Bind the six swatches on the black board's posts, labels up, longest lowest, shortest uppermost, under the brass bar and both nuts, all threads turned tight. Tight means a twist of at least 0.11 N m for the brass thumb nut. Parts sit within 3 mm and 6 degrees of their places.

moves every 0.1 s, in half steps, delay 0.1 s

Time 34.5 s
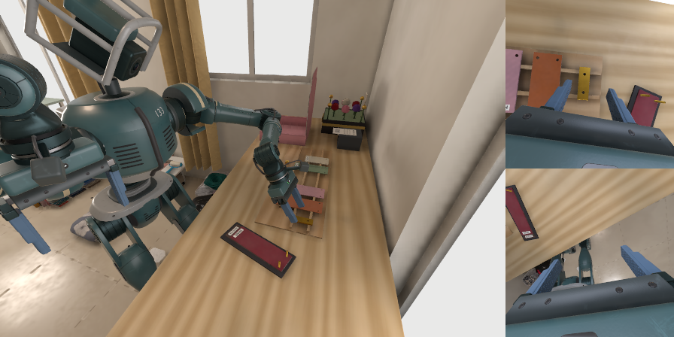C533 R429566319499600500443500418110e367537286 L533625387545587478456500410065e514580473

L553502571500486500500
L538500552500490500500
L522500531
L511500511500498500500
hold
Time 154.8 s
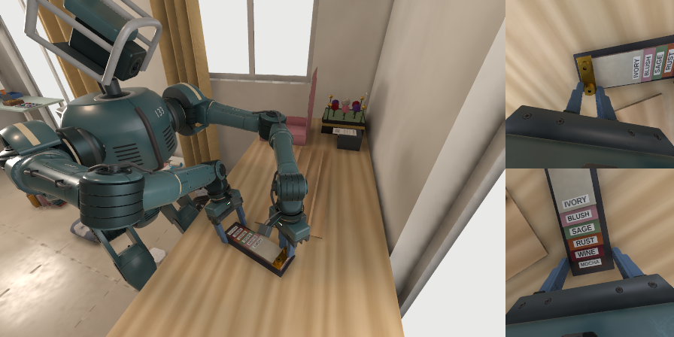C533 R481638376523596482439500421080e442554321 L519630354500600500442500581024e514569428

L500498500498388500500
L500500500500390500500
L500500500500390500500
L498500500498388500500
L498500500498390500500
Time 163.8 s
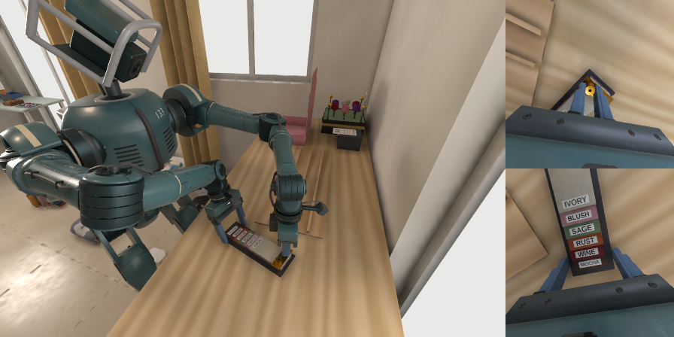C533 R481638376523596482439500421080e442554321 L519630354500600500479500402016e513571428

L500500500502610500500
L500500500502612500500
L500500500500610498500
L500500502500610498500
L500500502502612498500
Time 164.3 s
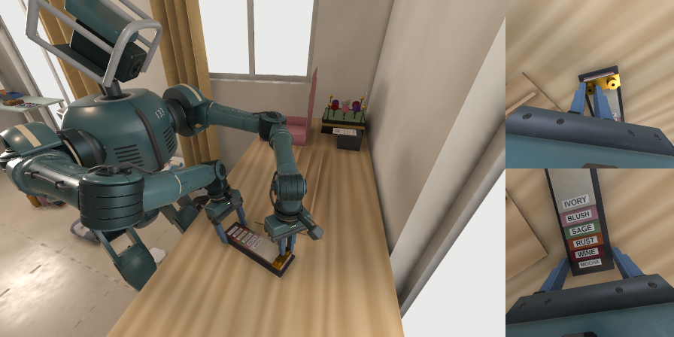C533 R480638375523596482438500421080e442554321 L519630354500600499405500468016e514570428

L500500500502612498500
L500500500502612500500
L500500500502610500500
L500500500502610498500
L500500500502612498500
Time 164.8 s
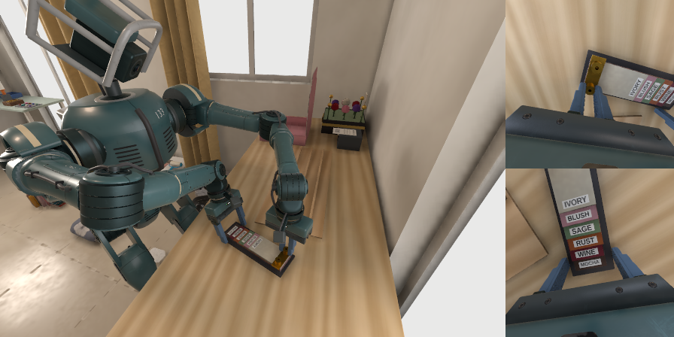C533 R480638376523596482438500421080e442554321 L519630354499600499424500565016e514569428

L498500500502612498500
L498500500502610500500
L498500500502612500500
L498500500502612500500
L498500500502612500500
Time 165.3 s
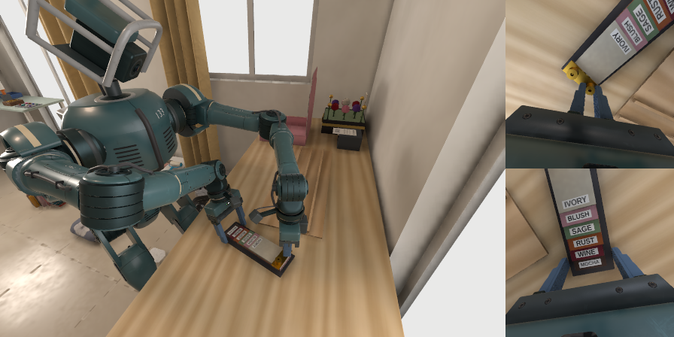C533 R480638376523596482439500421080e442554321 L519630354499600500519501598016e514568428

L498500500502610498500
L498500500502610498500
L498500500502600500500
L498500502502584500500
L498500502502556500500
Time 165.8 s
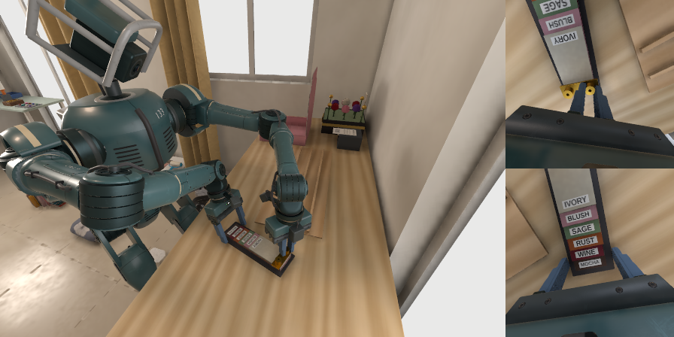C533 R480638376523596482439500421080e442554321 L519630354500600500592501538016e514568427

L500500502502524500500
hold
hold
L498500500502500500510
L498500500502500500508
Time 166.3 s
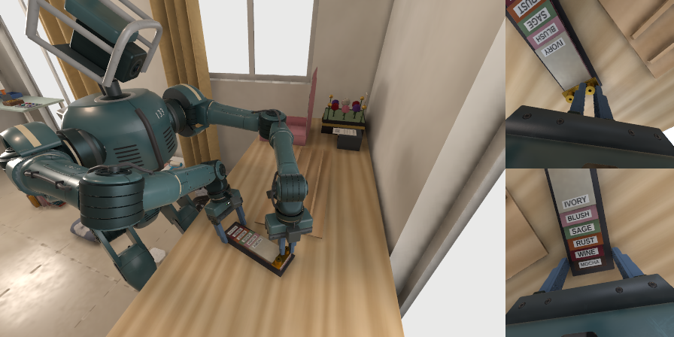C533 R480638376523596483439500421080e442554321 L519630354499600500598500521016e514567427

hold
hold
L502500500500494498500
L502500500500468500500
L500500500498438500500
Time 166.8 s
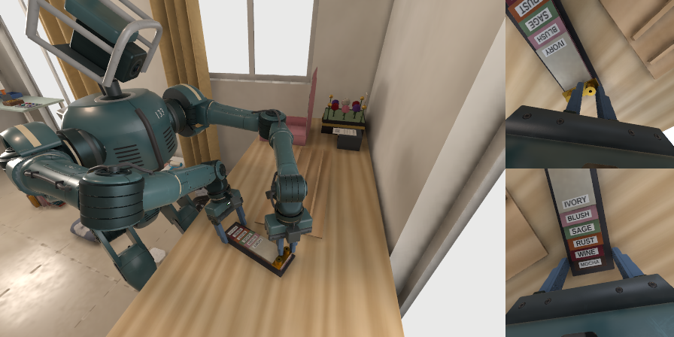C533 R481638376523596482439500421080e442554321 L519630354500600501597500526024e513567427

L500500500498414500500
L500500502498398500500
L500500502498390502500
L500500500498390502500
L500500500500390500500e500494498
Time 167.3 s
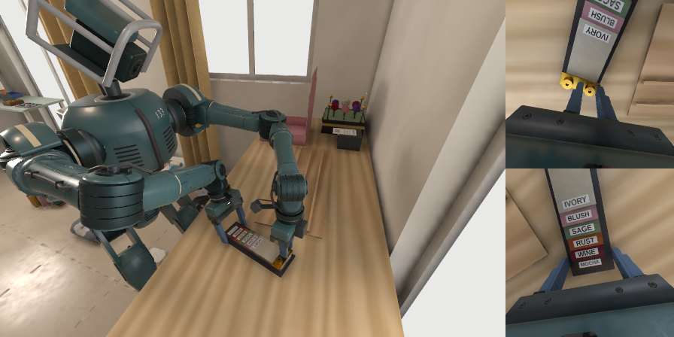C533 R481638376523596482439500421080e442554321 L519630354499600500541500591024e514568428

L500500500500390500500
L500498500498390500500
L500500502498388502500
L500500502498388502500
L500500500498390500500
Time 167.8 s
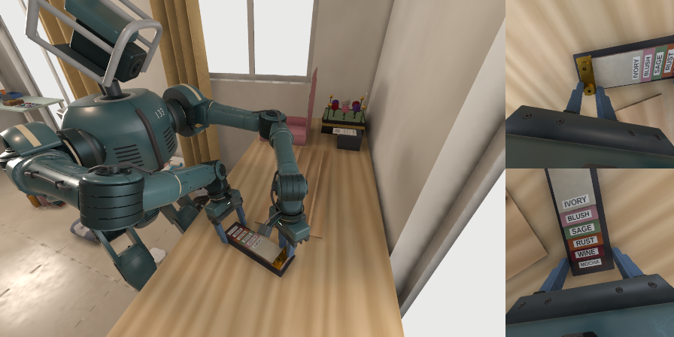C533 R481638375523596482439500421080e442554321 L519630354499600500442500581024e514568428

L498500500500390500500
L498500500500390500500
L500500500498388500500
L500500500498390500500
L500500500498390502500
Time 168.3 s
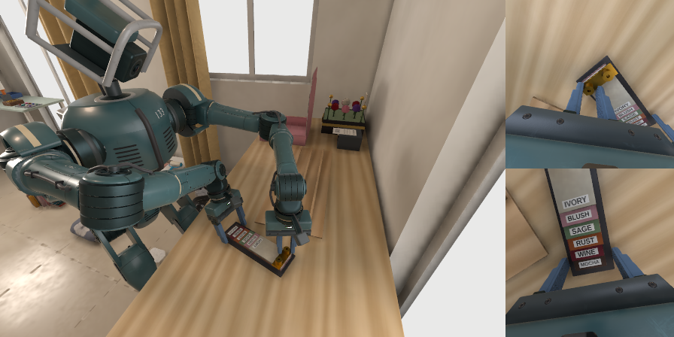C533 R481638375523596482439500421080e442554321 L519630354500600499400500491024e514569428

L500500500498390502500
L500500500500388500500
L498500500500388500500
L498500498498390500500
L500500500498394500500
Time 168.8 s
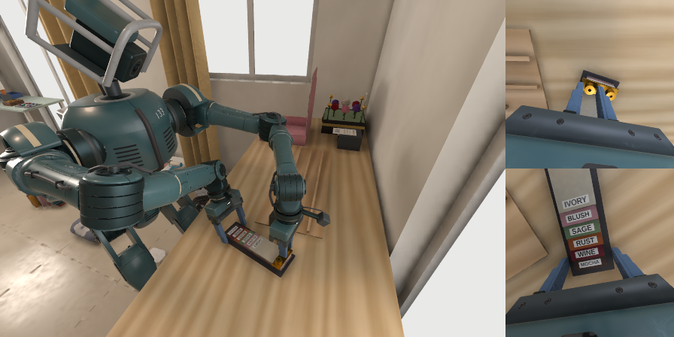C533 R481638376523596482439500421080e442554321 L518630354501600500458500409024e514570428

L500500500500408500500
L500500500500428502500
L500500498500458500500e498496498
L500500500500486500500
hold
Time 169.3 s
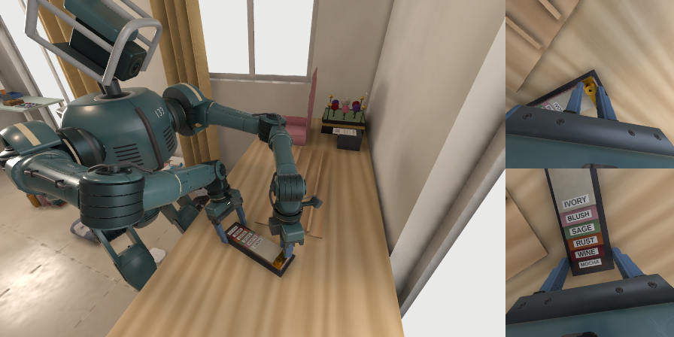C533 R481637376523596483439500421080e442554321 L518630354501600500521500402024e513571428

L500502500500500500500
hold
L500500500500500500488
hold
hold
hold
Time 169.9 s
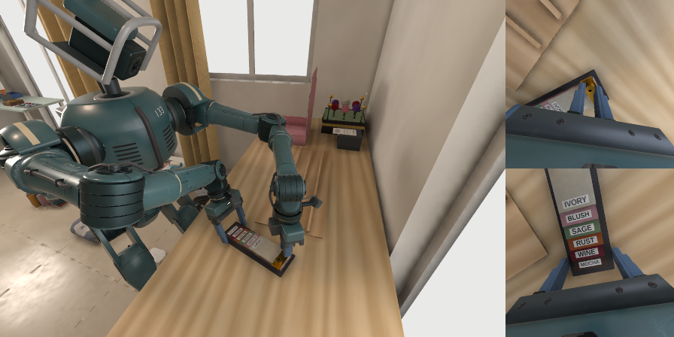C533 R481638376523596482439500421080e442553322 L518630354501600500521500402016e513571428

L500500500500506500500
L500500500500532500494
L500500500500562500500
L500500502502586500500
L500500500502602500500
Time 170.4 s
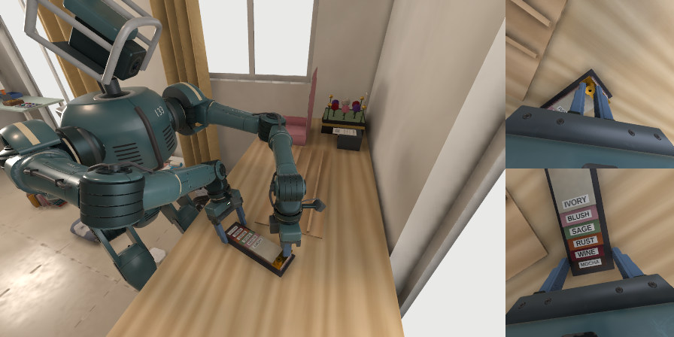C533 R481638376523596482439500421080e442553322 L518630354500600500497500400016e513570428

L500500500502610498500
L500500500500610498500
L500500500502610500500
L500500500502610500500
L500500500502612498500
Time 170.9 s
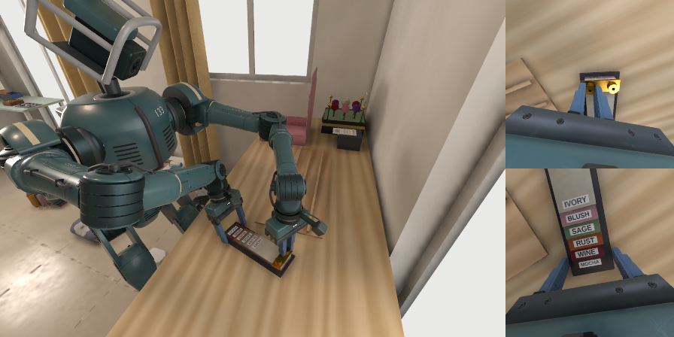C533 R481638375523596482438500421080e442553322 L519630354500600500414500449016e514569428

L500500500500612498500
L500500500502610500500
L500500500502610500500
L500500500502612500500
L500500500502612500500
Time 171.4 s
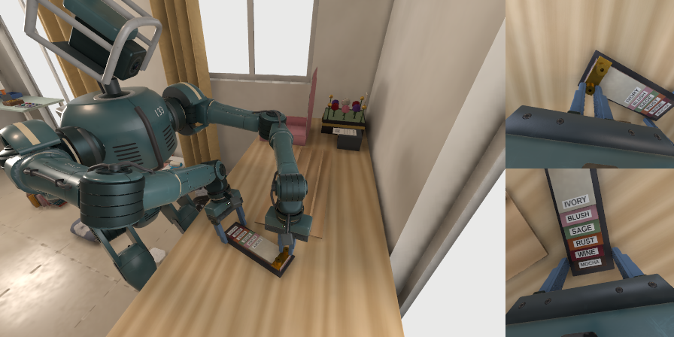C533 R480638375523596482438500421080e442553322 L519630354500600500413500549016e514568428

L498500500502610498500
L498500500500610498500
L498500500502612500500
L498500500502612500500
L498500500502610500500
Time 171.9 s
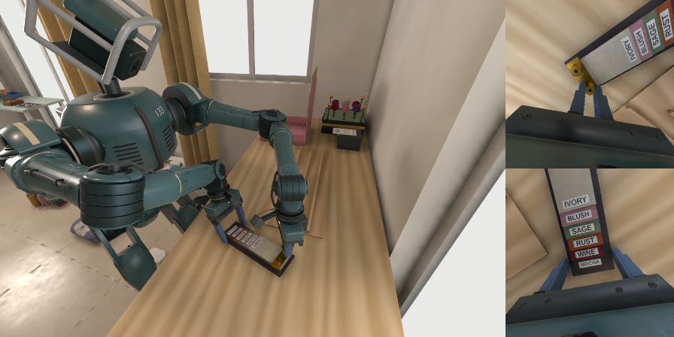C533 R480638376523596482438500421080e442553322 L519630354500600500499500600016e514568428

L498500500502610500500
L498500500502610500500
L498500500502606500500
L498500502502592498500
L498500502502572498500
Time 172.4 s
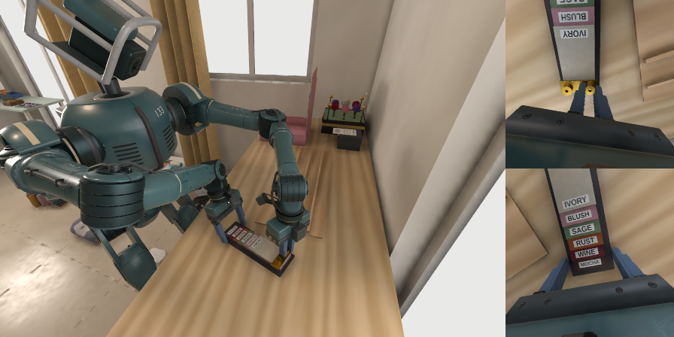C533 R480638376523596482439500421080e442553322 L519630354499600500585501553016e513567427

L500500502502542500500
hold
hold
hold
L498500500502500500510
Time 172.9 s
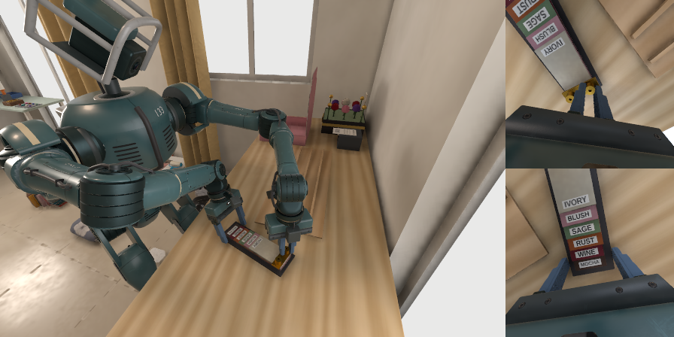C533 R480638376523596483439500421080e442553322 L519630354500600500598500521016e513567427

L498500500502500500508
hold
hold
L500500500500482500500
L500500500500452500500
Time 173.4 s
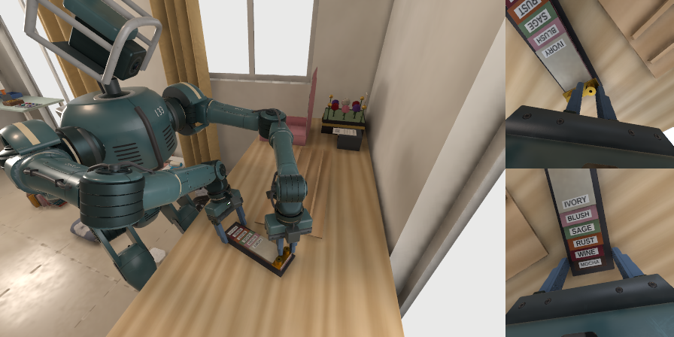C533 R481638376523596483439500421080e442553322 L519630354500600501598500521024e513567427

L500500500498424500500
L502500500498404500500
L502500502498394500500
L500500500500390500500
L500500500498390502500
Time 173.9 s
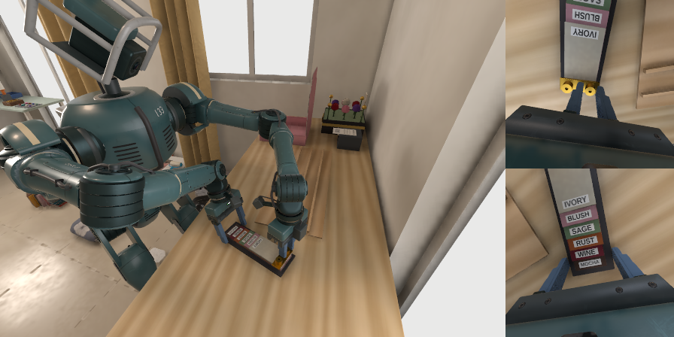C533 R481638376523596483439500421080e442553322 L519630354500600500559500581024e513567427

L500500500498388500500
L500500502498388500500
L500500500498390502500
L500500502498390502500
L500500502500388500500
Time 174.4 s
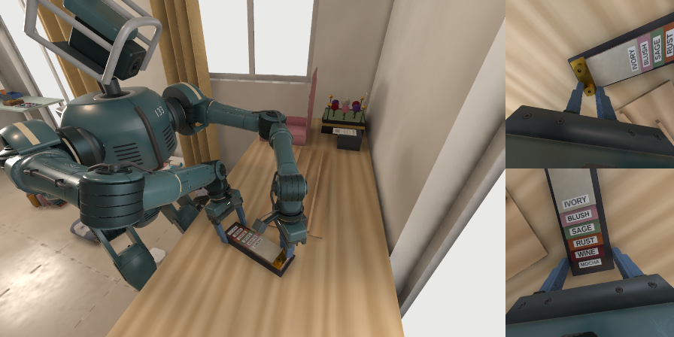C533 R481638376523596482439500421080e442553322 L519630354499600499460500592024e514569428

L500500500500390500500e500498502
L498500498498390500500
L498498500498390500500
L500500502498390502500
L500500500498388502500
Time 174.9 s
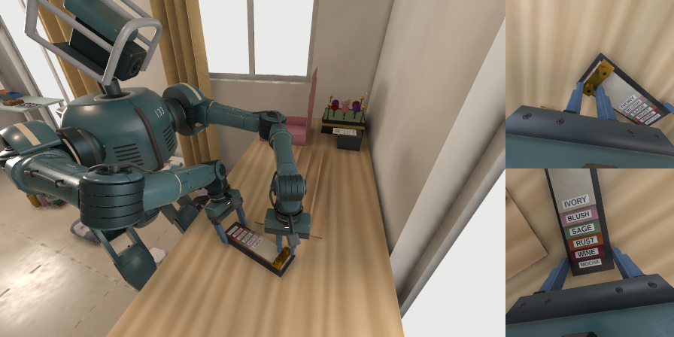C533 R481638376523596482439500421080e442554321 L519630354500600499401500512024e514569428

L500500500500388500500
L500500500500390500500
L500500498498390500500
L500500498498392500500e500498498
L498500500498392502500
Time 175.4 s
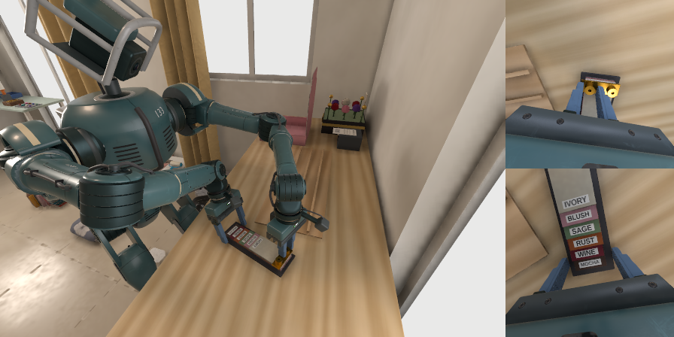C533 R481638376523596482439500421080e442554321 L519630354501600500440500420024e513570428

L500500500498398502500
L500500500500416500500
L500500498500444500500
L500500500500474500500
hold
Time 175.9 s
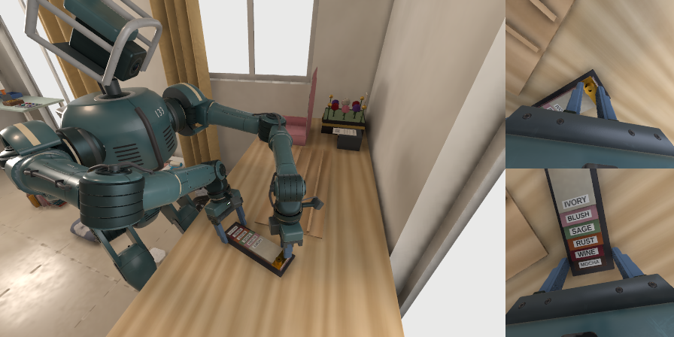C533 R481638376523596482439500421080e442554321 L518630354501600500518500402024e513571428

hold
hold
L500500500500500500484
hold
hold
hold
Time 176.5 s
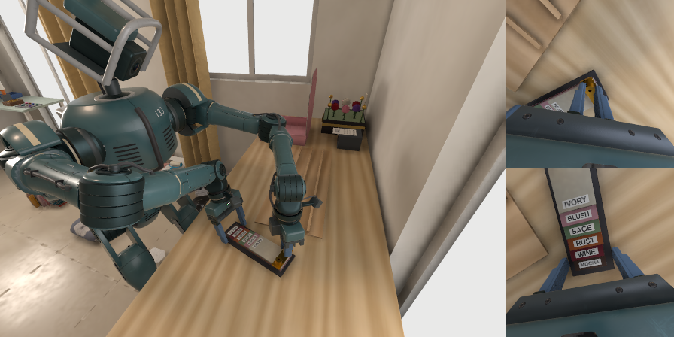C533 R480638376523596483439500421080e442554321 L519630354501600500521500402016e513571428

L500500500500518500500
L500500500500548500500
L500500500502576500500
L500500500502596500500
L500500500502606500500
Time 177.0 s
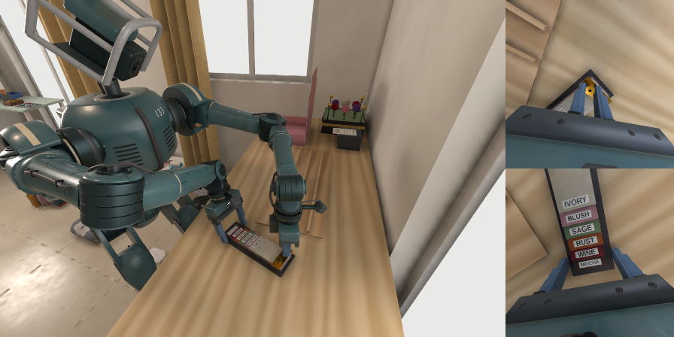C533 R481638376523596483439500421080e442554321 L519630354500600500489500401015e513570428

L500500502502610498500
L500500500502610498500
L500500500502612498500
L500500500502612500500
L500500500502610500500
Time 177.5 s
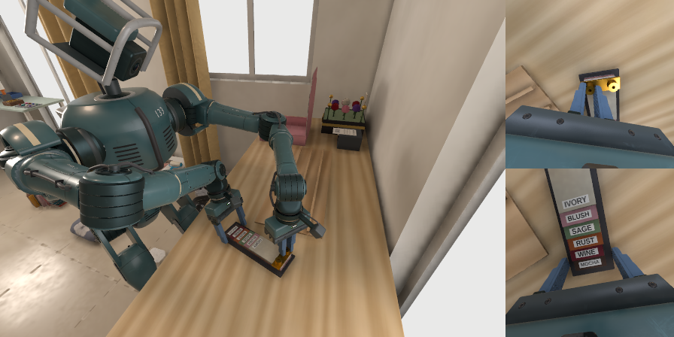C533 R481638375523596482438501421080e442554321 L519630354500600499409500458015e514569428

L500500500502610498500
L500500500502612498500
L500500500502612498500
L500500500502612498500
L500500500502610498500
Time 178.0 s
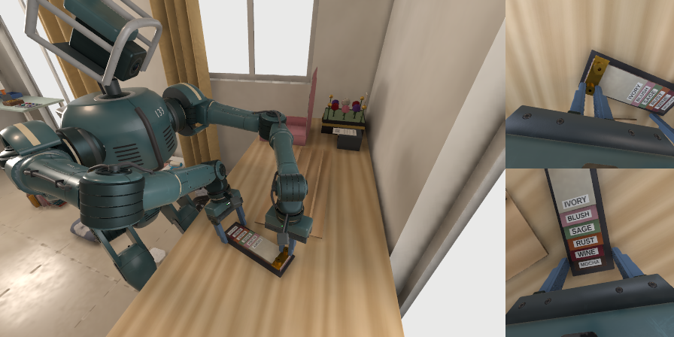C533 R480638375523596482438500421080e442554321 L519631354499600500418500558015e514569428

L498500500502610500500
L498500500502612500500
L498500500502612500500
L500500500502612500500
L500500500500614500500
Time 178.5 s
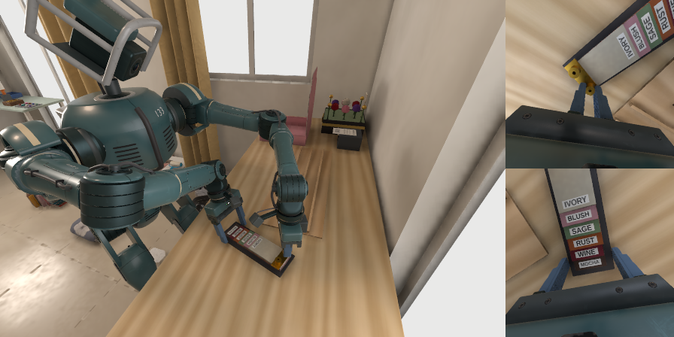C533 R480638376523596482438500421080e442554322 L519631354499600500507500600016e513568427

L500500502500614498500
L500500502502614498500
L500500500502600500500
L500500498502584500500
L500500500500560498500
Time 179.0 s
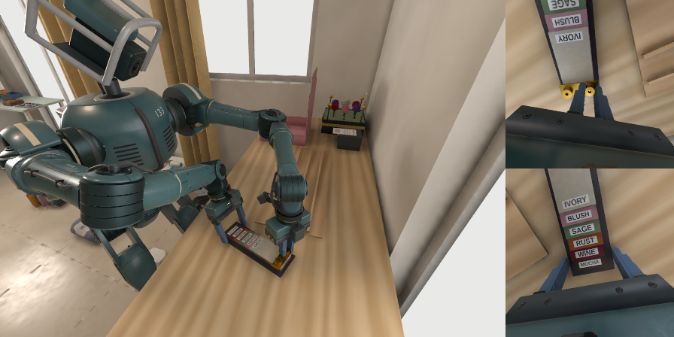C533 R481638376523596482438500421080e442554322 L519631354499600500588500547017e513567427

L500500500500530498500
hold
hold
R500500500500498500521 L500500500500500500523
hold
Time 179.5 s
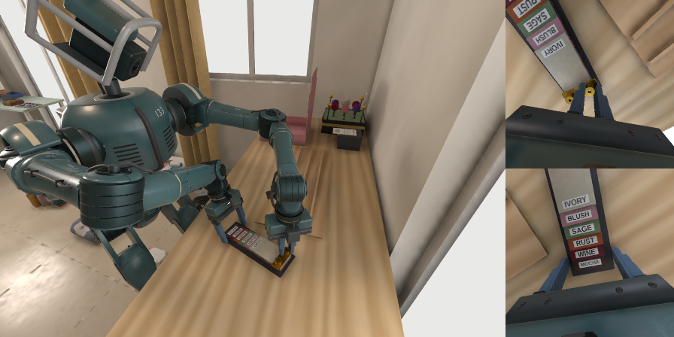C533 R481638375523596482438500421080e442554322 L519631354500600500598500521016e513567427

hold
hold
hold
hold
R500496500 L500496500
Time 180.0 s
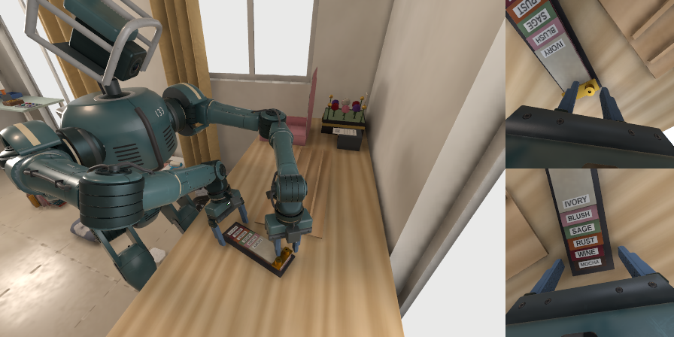C533 R481638375523596483439500421101e442554321 L519631354500600500598500521040e513567427

R500482500 L500476500
R498464500 L498452500500498500500
R492446497 L492436505500488500500
R482436493 L486432507500476500500
R459436487 L481440509500456500500
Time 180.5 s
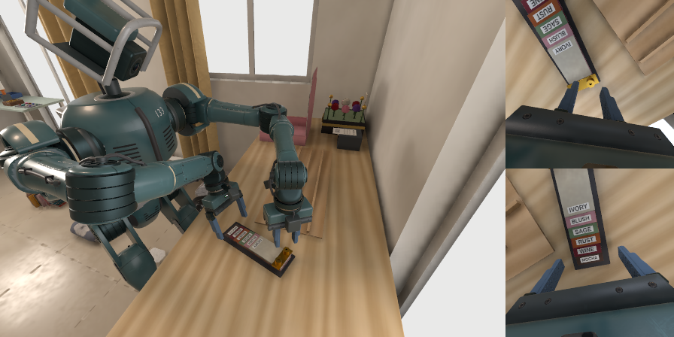C533 R479628375523596483439500421101e441549320 L518620355500600500596500527040e514563428

R441444480 L477452512500440502500
R434452476 L473458514500436502500
R436460476498500500500 L473462514500438500500
R449470481 L479472511500452500500
R467480488 L486482507500470502500
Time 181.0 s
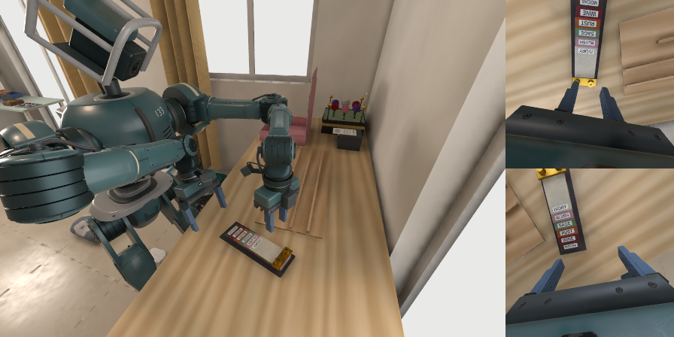C533 R464614370524595482439500421101e432539311 L511607358500600500569500572040e515556431

R485490493 L494492502500484502500
hold
R500502500
hold
hold
